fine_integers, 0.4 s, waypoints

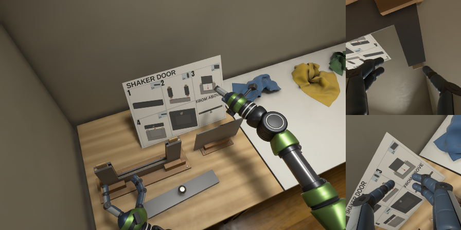R 670 -41 229, 84 15 -52, -26 -74 -63, 36, tips 0 -27 145, 12 26 147, -12 26 147. L 395 350 150, 94 31 13, -33 86 39, 82, tips 0 50 146, 12 -49 146, -12 -49 147. Camera 152 217 858, 57 -8 -82, -12 -99 1
67004,-4098,22925,-22702,7615,-11788,3551,0,-2670,14506,1152,2590,14669,-1151,2590,14669,39480,34969,14984,706,14642,5920,8150,0,4977,14565,1152,-4894,14641,-1151,-4873,14674

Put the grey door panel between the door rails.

64908,-3449,21709,-21280,14106,-12313,3591,0,-2695,14512,1151,2571,14609,-1152,2571,14609,37944,29036,13017,2325,15647,7785,8209,0,5004,14563,1152,-4920,14703,-1151,-4911,14672
